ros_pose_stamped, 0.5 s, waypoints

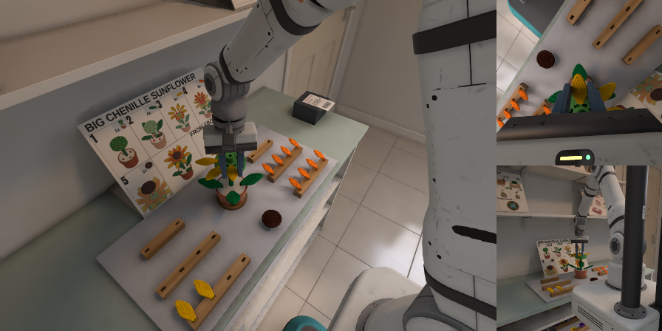R 509 -87 194, -8 7 -99, 68 74 0, 27. Base. Camera 218 222 644, 43 -55 -71, -78 -63 2
pose: {position: {x: 0.5094, y: -0.0868, z: 0.1945}, orientation: {x: -0.362, y: -0.931, z: -0.019, w: 0.051}}
gripper: {position: 0.0265}
base: {forward: 0.0000, left: 0.0000, turn_left: 0.000}

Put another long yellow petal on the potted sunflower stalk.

pose: {position: {x: 0.5090, y: -0.0869, z: 0.1843}, orientation: {x: -0.362, y: -0.931, z: -0.019, w: 0.052}}
gripper: {position: 0.0000}
